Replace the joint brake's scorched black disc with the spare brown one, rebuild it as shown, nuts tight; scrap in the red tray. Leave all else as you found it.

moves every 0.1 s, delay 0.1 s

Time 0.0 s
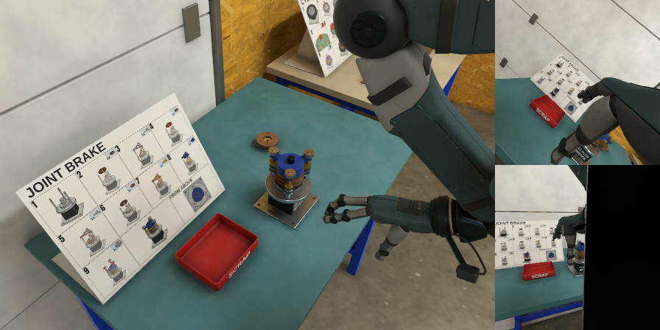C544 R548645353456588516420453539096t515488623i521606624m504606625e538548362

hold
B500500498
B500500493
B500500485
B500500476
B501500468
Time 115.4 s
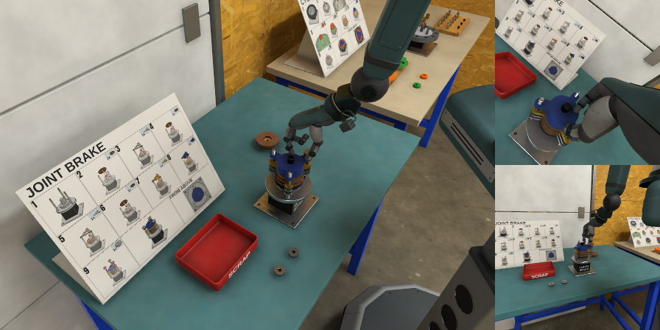C544 R531658426492599486414500550017t521524624i515569625m506544574e586521415

R528499516500505500500t493502500
R529500502
R524506490501498500500t489503500
R509503477501495500500t492501500
R493499467500491500500t496500500
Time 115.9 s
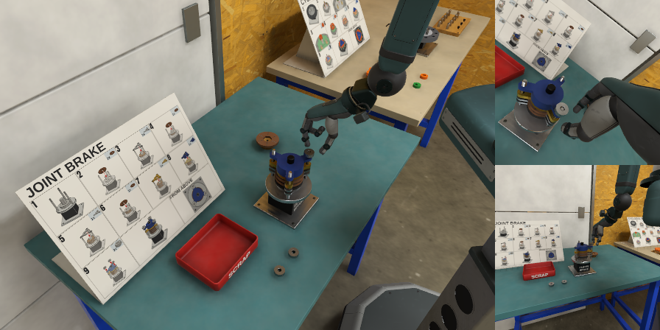C544 R543658429491599487416500555015t518526624i515568625m506544574e588519416

R481499471500491500500
R474501481500494499500i502488499
R475500497i502487499
R479499512500501500500i500496500
R492499524500505500500i500501500
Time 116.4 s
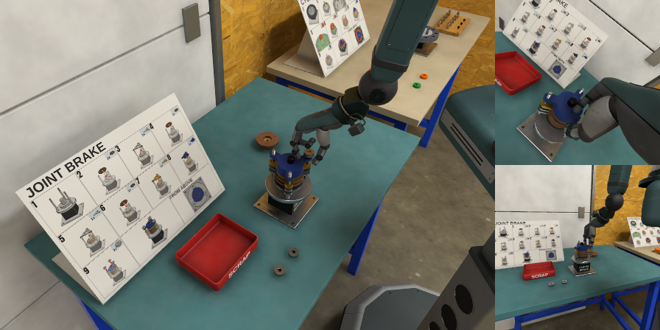C544 R533657421493599486412500547014t515526624i515566625m506544574e585521412

R507500532500508500500
R520499529500508501500
R527499517500505501500t487505499
R525499503t483512499
R521501488500498500500t494507499
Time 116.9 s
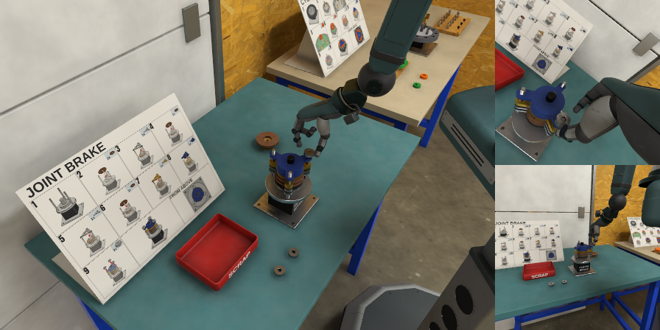C544 R539657432491599487417500556018t516523625i515568625m506544574e588520418

R509500475500495499500t500502500
R493499466500491499500t501499500
R480500472500491500500i500499500
R474501481i503488499
R476500496i502488499
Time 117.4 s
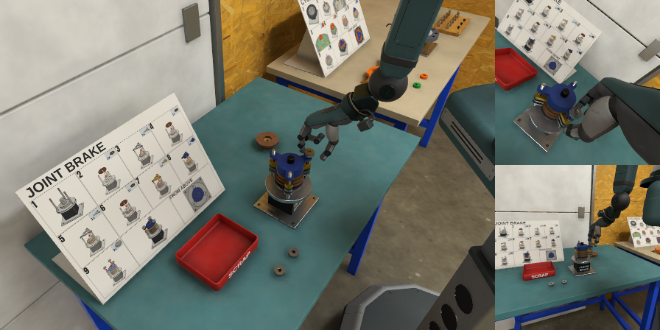C544 R538658421493599486412500547017t515526624i515572626m506544574e586520412

R479499511500501500500i500497499
R491500524500505500500i499501500
R507500532500508500500
R520499529500508500500
R527500517500505500500t488504499
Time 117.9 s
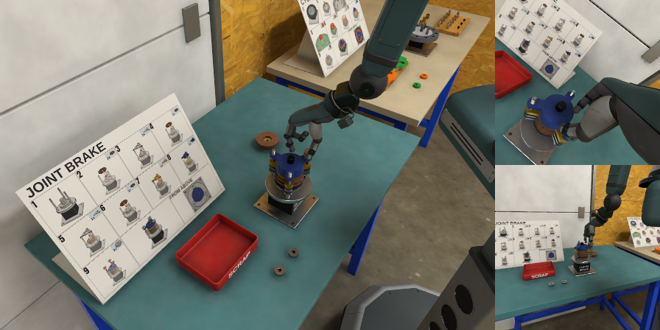C544 R533657429492599487415500553021t532519625i515567625m506544574e587521417

R526499503t482512499
R522500488500499500500
R509500475501495500500t499502500
R493500466500491500500t501499500
R480500472500491500500
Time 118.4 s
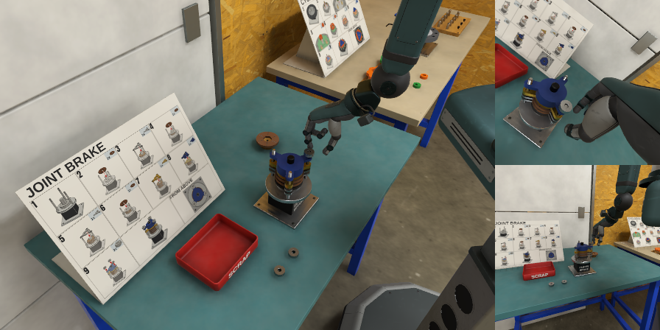C544 R543657426492599487415500552017t514527624i514573626m506544574e588519415

R473502480i502488499
R475501495i502487498
R479499512500501500500i501496499
R491499525500505500500i500501500
R507500532500508500500
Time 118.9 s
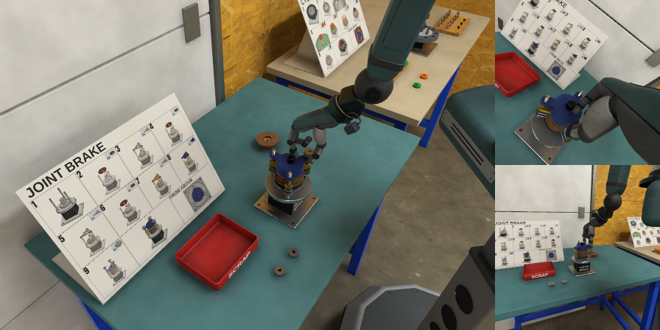C544 R531657424493599486412500548014t515526624i516565624m506543574e586521414

R520500528500508500500
R528500516500505500500t487505500
R527499503t482511500
R522500489500499500500t492508499
R509500475501495500500t499502499
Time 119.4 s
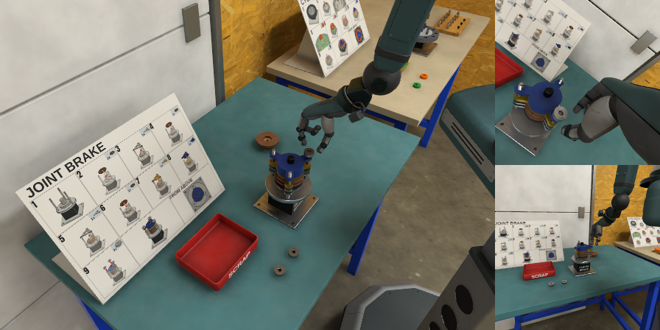C544 R542657431491599487417500556014t515526625i515567625m506544574e589519418

R492500466500491500500t501499500
R480500472500491500500
R473501480i502488499
R479500490500497500500i502488499
R489499499i500497500
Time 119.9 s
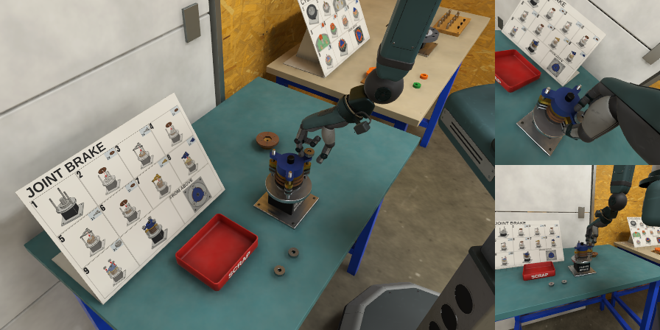C544 R535657420493599486411500546015t515526625i515568625m506543574e586520411

hold
Ri500502501
Ri500502500
hold
R499500502
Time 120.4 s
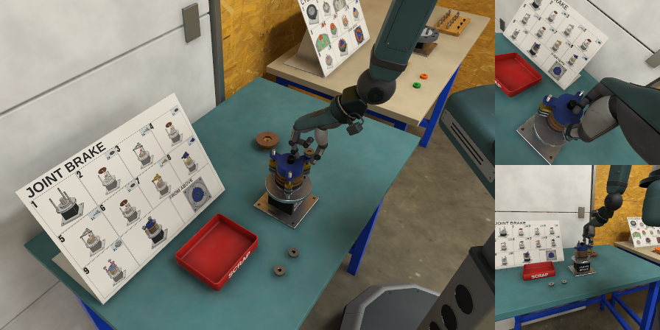C544 R534657420492599486411500546014t515526625i515566625m506544574e586520411

R493500508500502500500i500503501
R489500517500504500500
R499500528500506499500
R515500533500508500500
R525500524500507500500i500499499
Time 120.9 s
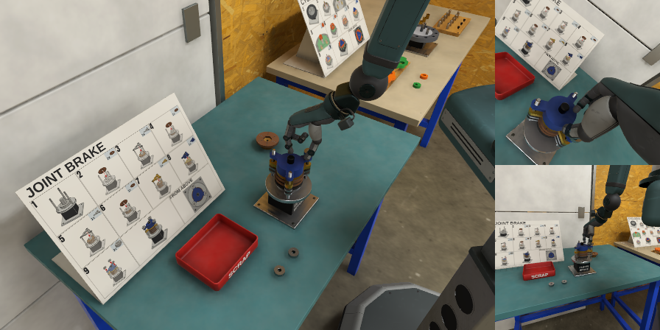C544 R532657428492599487414500552017t525524625i515569626m506544574e587521416

R529500509t487503500
R525499496t480510499
R517500482500497500500t494504499
R500500469500493500500t499501499
R486500466500490500500t502499500
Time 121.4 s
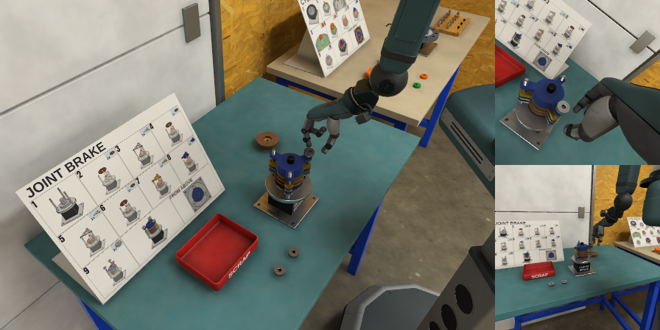C544 R543657427492599487416500554014t513527624i515568625m506544574e588519416

R476500476500492500500
R475501488i502486499
R477499505500500500500i500494500
R484500518500503500500i500499500
R498500529500506500500
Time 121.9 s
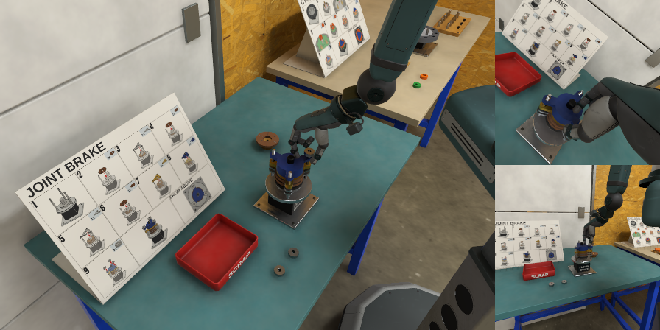C544 R532657422493599486412500547014t515525624i515566625m506544574e586521413

R514500532500509500500
R525499523500507500500
R528500510t486508499
R522501495t492512498
R516500481500497500500t498503499
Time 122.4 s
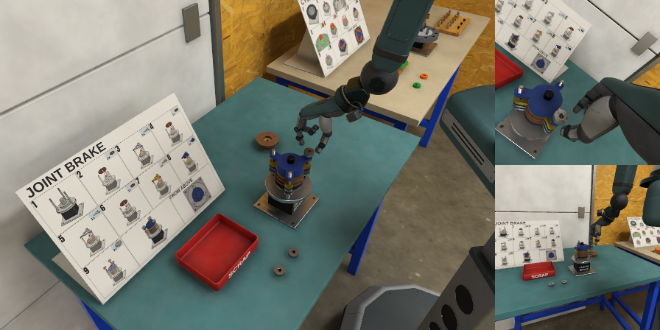C544 R541657432491599487417500556016t516525624i515567625m506544574e589519418

R501499470500493500500
R487500467500490500500
R475501476500492500500t501499501
R474502488i502486499
R477499506500500500500i501494499
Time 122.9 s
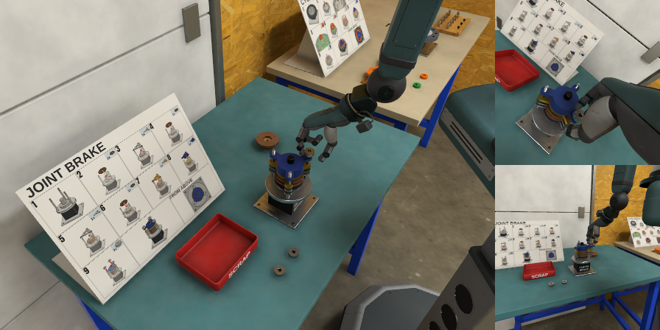C544 R536657420493599487411500547016t515526624i515569625m506544574e586520412

R484499519499503500500i500499500
R499500528500507500500
R514500531500509500500i499502501
R525500523500507500500t494502499
R529500510t486503500
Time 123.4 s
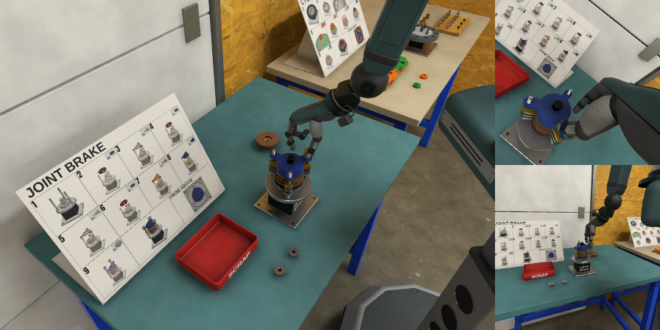C544 R533657429492599486415500553017t533523624i515567626m506544574e587521416

R529502496t476504501
R520506484501496500500t480500501
R500502471501492500500
R486499466501490500500t498499500
R476499475500492500500t501499500i502495499
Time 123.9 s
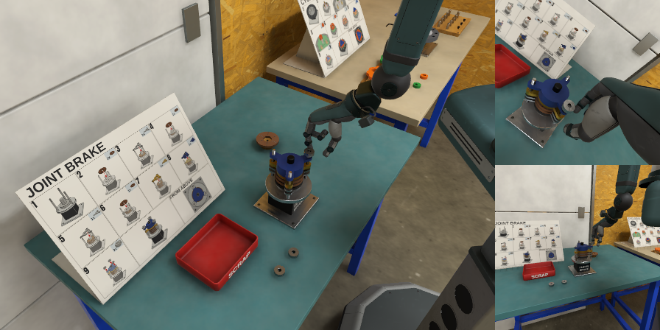C544 R542657425492599487414500551019t513527624i513578627m506544574e588519414

R476501487i503487498
R487499504500501500500i501492498
R502499515500504501500i500499500
R509500515500504501500
R507500510500503500500
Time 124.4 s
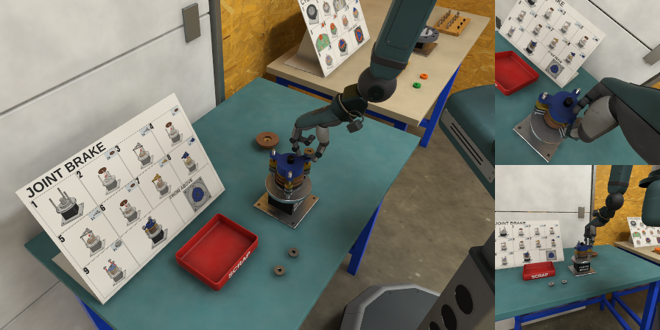C544 R536657424492599486413500549014t515526624i516567625m506544574e587520414

R503500505
hold
hold
hold
R500499500500500501500
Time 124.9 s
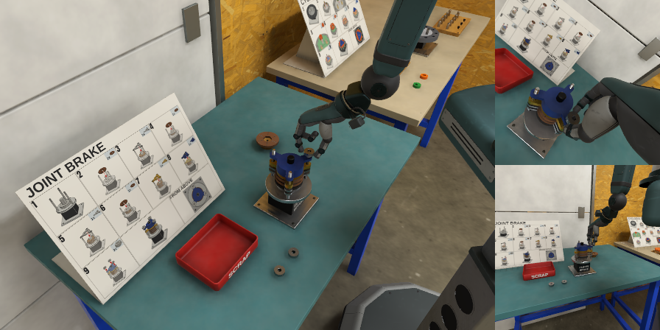C544 R537657426492599487414500551015t515526624i515568626m506544574e587520415

hold
R501499500501500501500
hold
hold
R500500500500500500500
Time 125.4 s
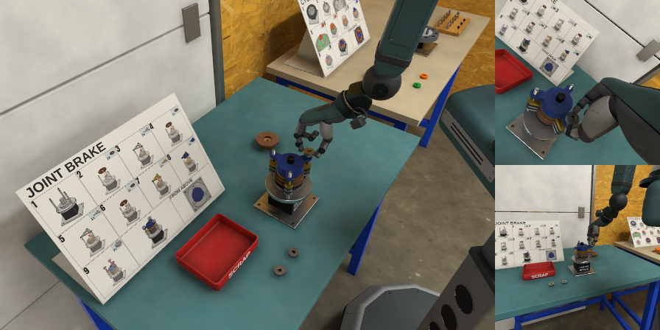C544 R537657426491599487414499551015t515526624i515568626m506544574e587520415

Rt501505500i500495500
hold
Rt500502500i500494500
Rt500503499i500497499
Rt501508498i501492497m500500498
Rt502513497i502488496m500500497
Rt501514496i502487496m500500497
Rm500500497
Rm500500497
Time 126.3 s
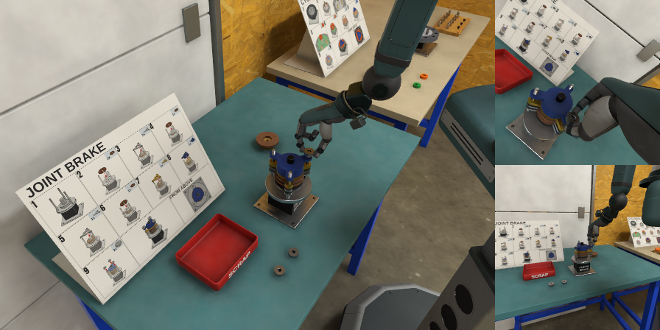C544 R537657426491599487414499551010t515529624i516564625m507544571e587520415

Rm500500497
Rt501511497i501489497m500500497
Rt500505499i500494499m500500497
R500498500m500500497
hold
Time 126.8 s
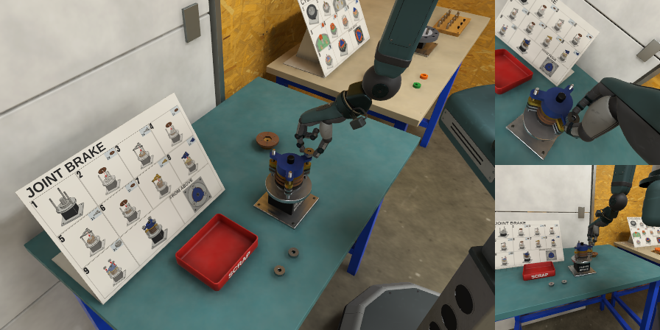C544 R537657426491599487414499551011t515528624i515564626m507544566e587520415

R501497500m500501499
R501496500
Rt501508499i501492498
Rt501509498i502491497m500500499
Rt501510498i502490497m500500498
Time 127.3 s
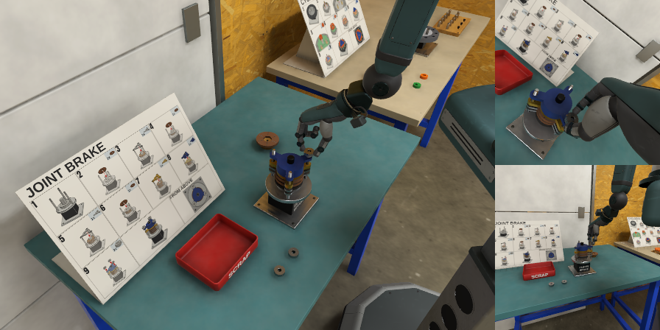C544 R537656426491599487414498551011t515528625i515564626m507545565e588519414

R500499500t501510497
R500499500t501508498i501492498
R500493500t500506498i500494498
R501487501m500500501
R504484504500501500500
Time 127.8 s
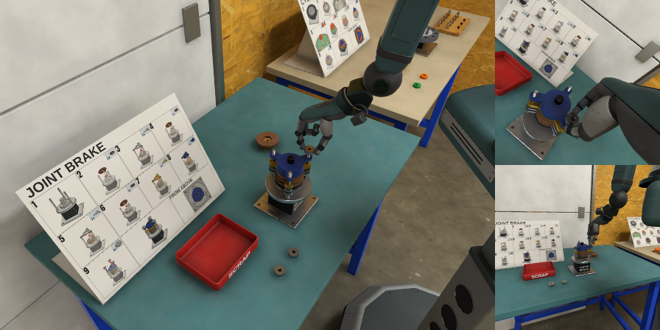C544 R537653426491599487414499551011t515528624i515564625m507545563e590517414

R507486509500503500500t501506499i501494499m500500502
R511491516500505500500
R515496522500507500500
R521498530500509500500
R526501536500511500500
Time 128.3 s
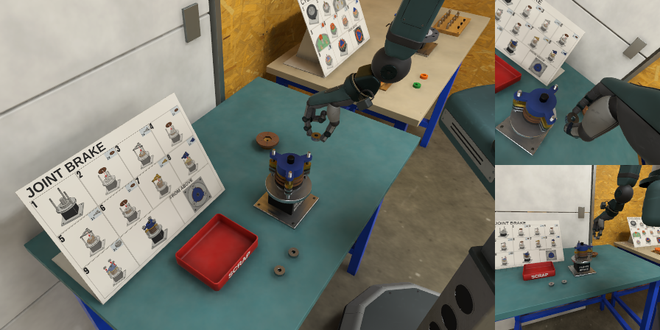C544 R544649435489599488419498559011t515528624i515564626m507545565e596513417

R530509541500513500500
R530517543500513500500t500507498i501492498
R528527540500512499500t500509498i501491498m500500499
R526534537500511499500t501510498i502490497
R526538536501511500500t501511497i502489496m500500498
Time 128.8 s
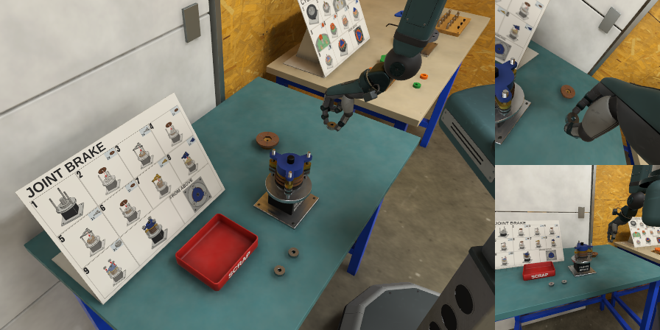C544 R557659454487599490434499575011t514529624i515564626m507545564e596521433

R526538536501511500500t502512497i502487496
R526539535501511500500t501513496
R525539534500511500500
R521542529501509500500
R516543522501506500500
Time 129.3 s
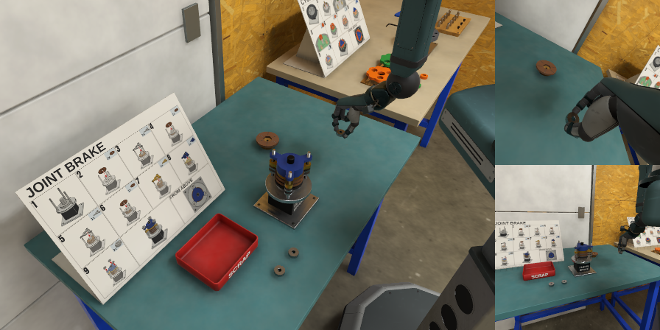C544 R569679471485599493449499586010t514529624i516564625m507545563e595540451

R511541513
R506536506500502500500
R502526502
R501517501
R501509500t502510498i501489497
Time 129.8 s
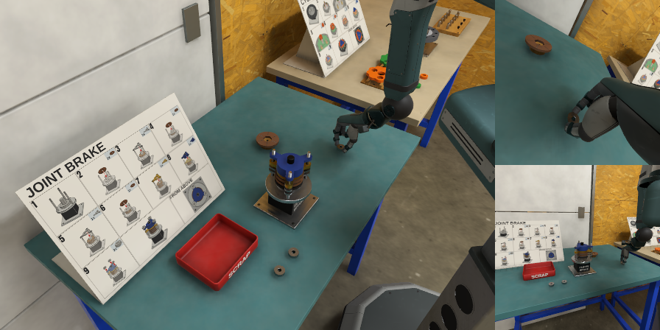C544 R571696474485599493452499588010t514529624i516564625m507545563e593556457

Rt501506499i500493498
Rt501505499
Rt501507498i501492498
R500500500t501509498i502491498
hold
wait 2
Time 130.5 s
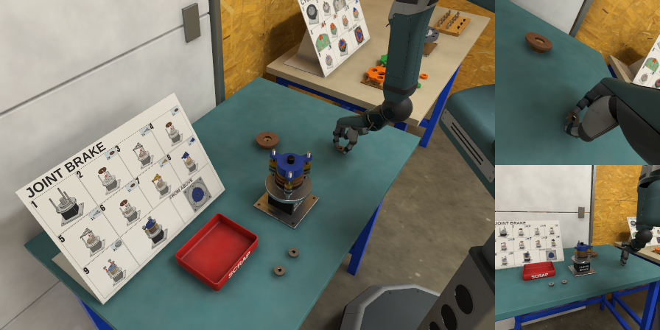C544 R572696474485599493452499588010t515529624i516564626m507545563e593557457

R500500500
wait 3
Rt501508498
Rt500504499i500496499
R500501500t500499500i500501500
Rt500498500i500502500
Rt500496500i500504500
R500501500t500492500i500508500m500499503
Rt500494500m500499507
Rm500498507
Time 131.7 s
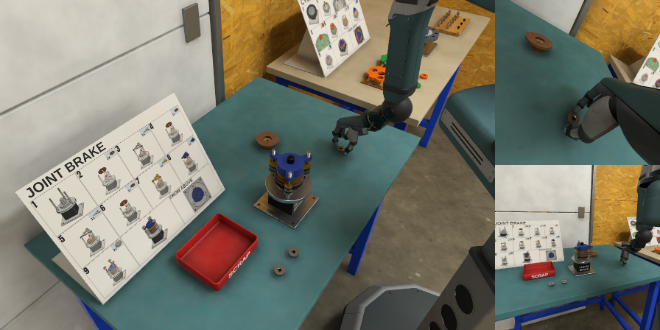C544 R572696474485599493452499588020t515522624i516571626m507544565e593557457

Ri499501500m499500506
Rm499501505
hold
hold
R500490500t500493500i500506500m500500501
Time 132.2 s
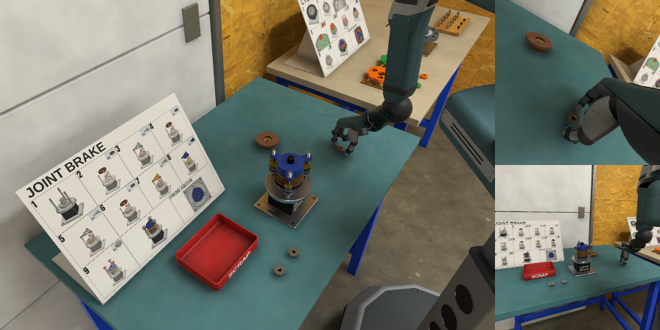C544 R572696474485599493452499588023t515520624i515574626m506544573e593557457

R500479500t500481500i500518500
R499468498501499500500t500481500i500519500
R496462495501497499500
R489459488501493498500
R482459480501490498500
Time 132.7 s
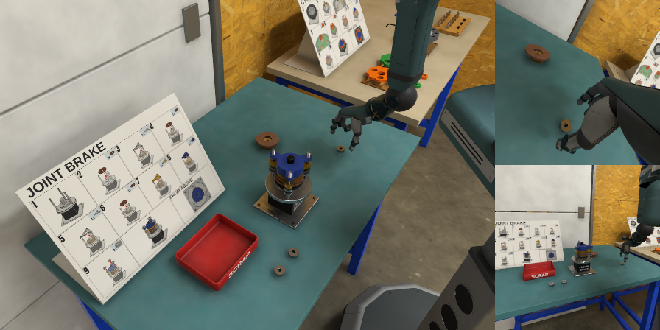C544 R570682473486599494449498586052t515501624i515593626m506544574e595541452

R477461473502487498500
R474463470503485497500
R473465469503484497500
R472465469503484497500
R472465468503484497500
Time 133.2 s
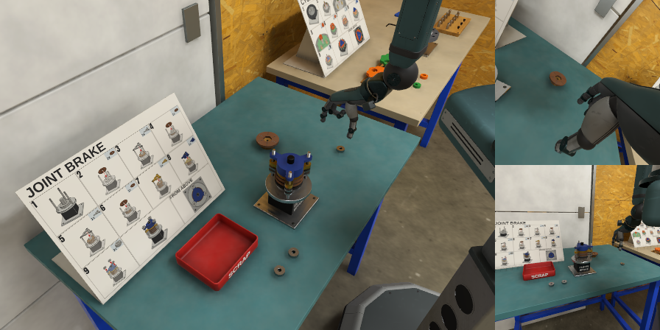C544 R559663459492600496430497571054t515500624i515594626m506544574e595523435

R471467466503484497500
R470476464503483497500
R467484461504481497500
R465492460504481498500
R465497459504481498500
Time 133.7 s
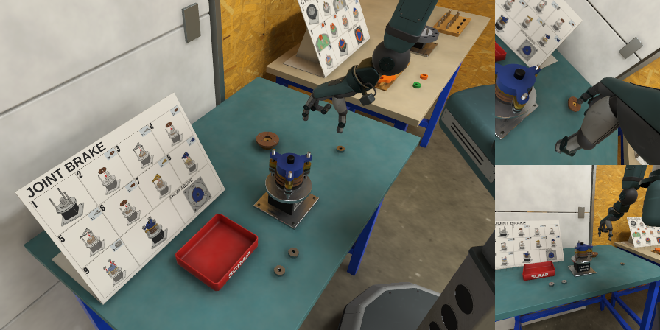C544 R544650442498600501411498545054t515500624i515594626m506544574e595514419

R467500460504482498500
R469501462504483499500
R475501468503487499500
R481502475502490499500
R486506482502493500500
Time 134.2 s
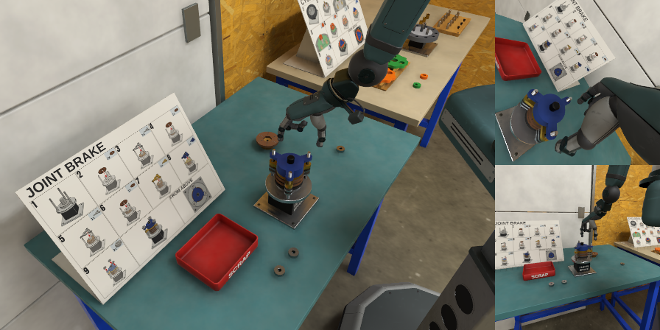C544 R529650425500600508402499518054t515500624i515594626m506544574e589516410

R491512488501495500500
R495519493
R498522497
R500520499
R501516500
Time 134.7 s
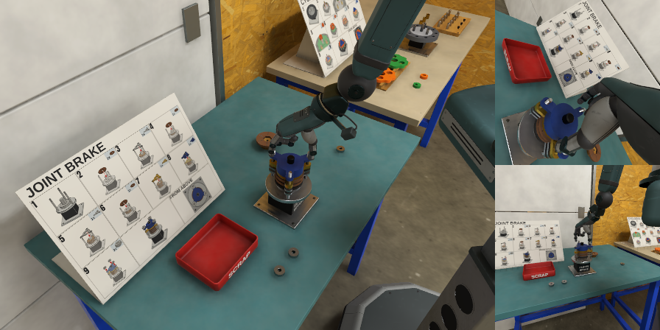C544 R526658421500600509401499512054t515500624i515594626m506544574e583523410

R500509500
R500503500
hold
hold
hold
Rt500506500i500497499
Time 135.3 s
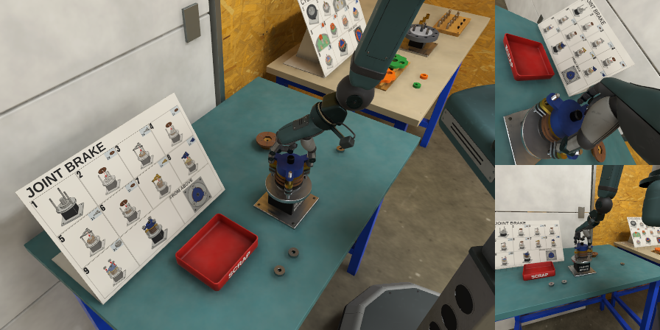C544 R526662421500600509401499512054t515500624i515594626m506544574e581525410

hold
Rt500506500i500496500
Rt500506500i500493500
Rt500505500
Rt500505500i500495500
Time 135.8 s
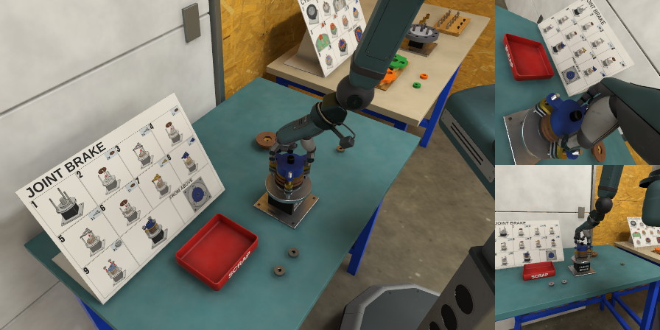C544 R526662421500600509401499512041t515508624i515585625m506544574e581525410

Rt501505500i501494500
Rt501517499i501482499m500500498
Rt502529496i502471496m500500497
Rt502533494i503468494m500500497
Rt502534493i503468493m500500497
Rm500500497
Rm500500497
Rm500500497
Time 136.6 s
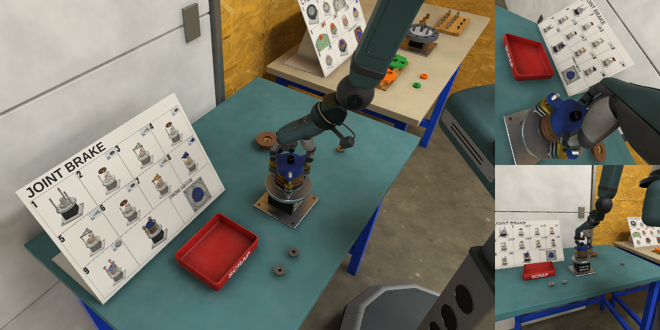C544 R526662421500600509401499512039t514510624i514584625m506544568e581525410

hold
R500499500i504467494m500500497
R500493500
R500486500m500500497
R500481500
R500476500
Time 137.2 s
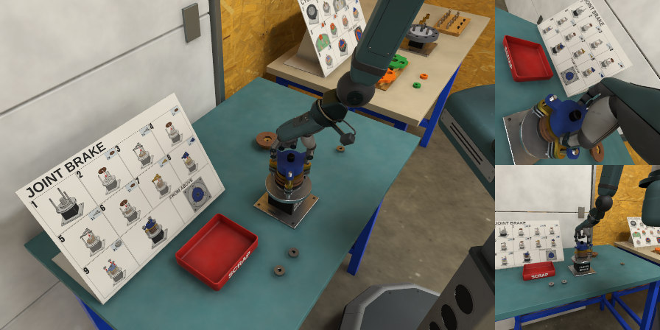C544 R526658421500600509401499512039t515510624i515584625m506544564e584522410

R500476500m500501499
R501477500
R503481504500501500500
R506484509500502500500
R510489516500504500500
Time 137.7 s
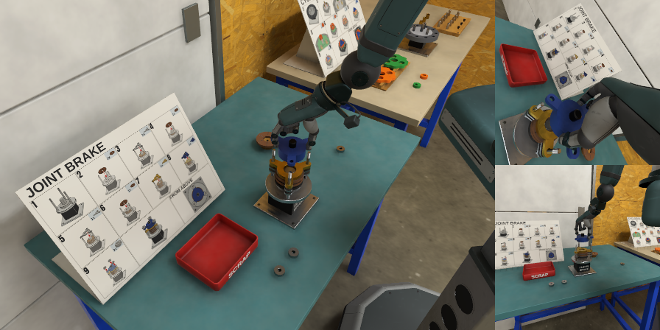C544 R527648423500600509401499514039t514510624i515584626m506545563e591515409

R513494522500506500500
R518497530500508500500
R522498538500510500500
R526499544500512500500
R527501546500512500500
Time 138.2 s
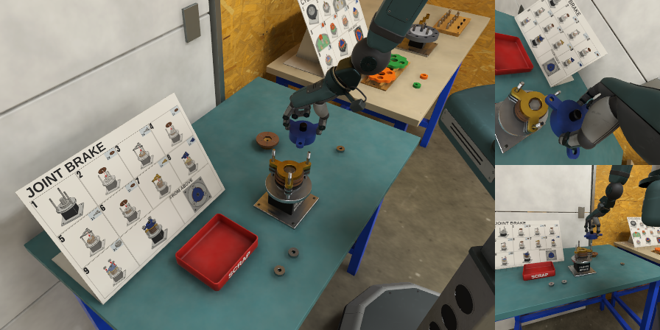C544 R536647439501600509404499529039t514510624i515584626m506545563e596513416

R525509543500511500500
R521520537501509500500
R516535528501507500500
R512545520500505500500
R510550516500504500500
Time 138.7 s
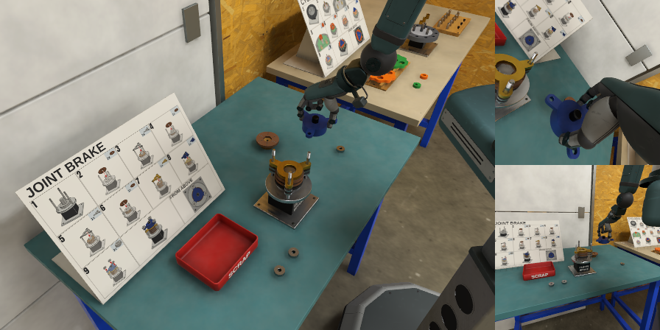C544 R546660455503600509410499543039t514510624i515584626m506545563e591523429

R509550514500504500500
R508550511500503500500
R506549508
R503543504501501500500
R501534502
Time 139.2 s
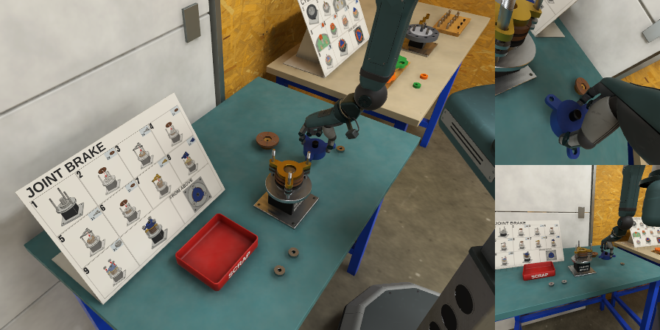C544 R549686460504600508412499547039t514510624i515584626m506545563e582546440

R501523500
R501515499
R500507500
R500501500
R501499500500500500500
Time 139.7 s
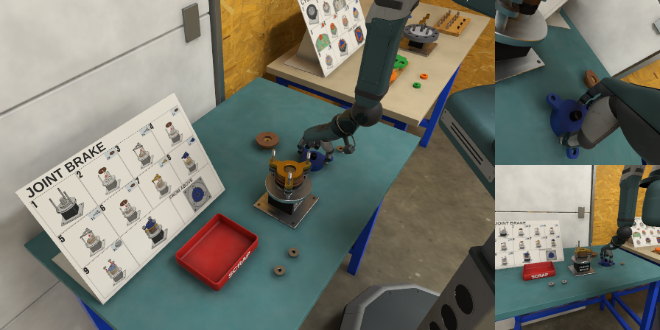C544 R549694460503600509412498547039t514510624i515584626m506545563e580554441

hold
R501500499t502525496i502474496
Rt501509500i501491500
R500500500t500499500i500501500
Rt500497500i500503500
Rt500495500i500504500
Rt500487500i500512500m500499505
Rt501490500i501509500m500499506
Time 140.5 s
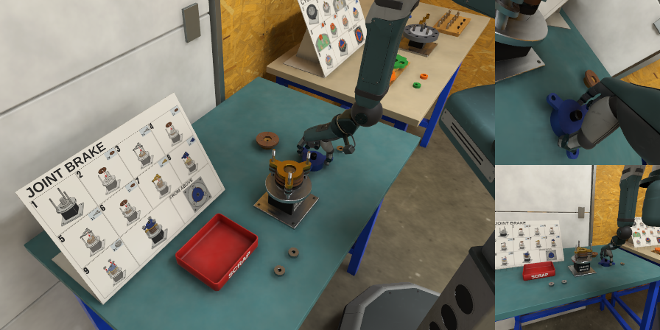C544 R549694460503600509412499547050t514503625i515592626m506544564e580554441

Rt501495500i500503500m500500506
Rt501501500m500500506
Rm500500505
Rt500501500m500500504
Rm500500502
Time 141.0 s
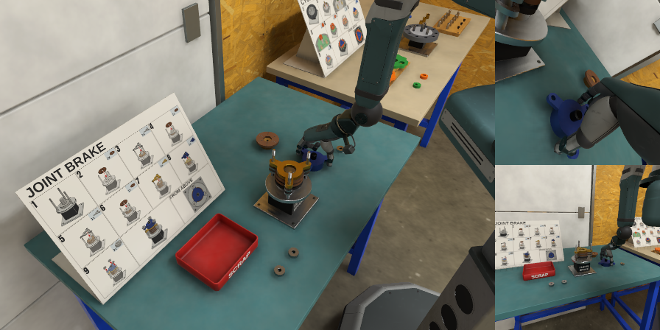C544 R549694460503600509412499547056t515499624i515595626m506544574e580554441

hold
R501498500t500499500i500501500
R501490500
R500479500
R499467498
R498459496500499500500
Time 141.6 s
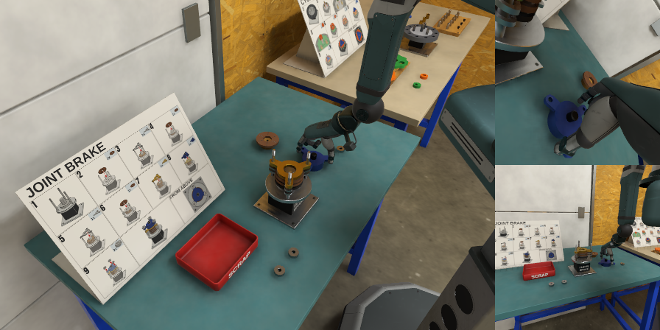C544 R549688460503600509412498547057t515498624i515596626m506544574e582546440

R496452492500498500500
R494447489500497500500
R492445486500496500500
R491447484500496499500
R487455478499494499500
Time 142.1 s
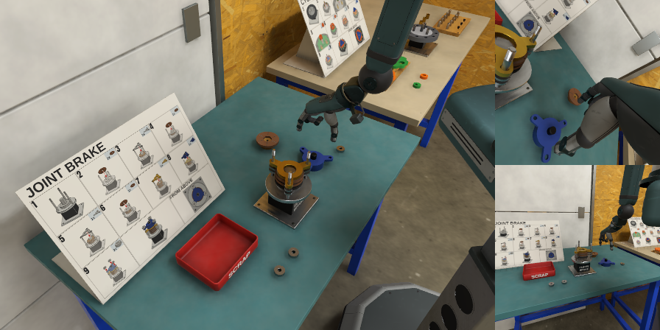C544 R546662455502600509410498543057t515498624i515596626m506544574e592522429

R483466470500492500500
R477480461500489500500
R474492454500488500500
R472498452499487500500
R474501454499488500500
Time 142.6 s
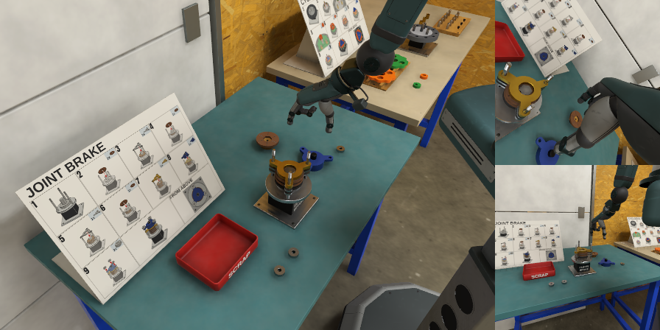C544 R536650438501600510404498527057t515498624i515596626m506544574e592515415

R478501461500490500500
R482502468500492500500
R488507477499495500500
R492512484499497500500
R496517491
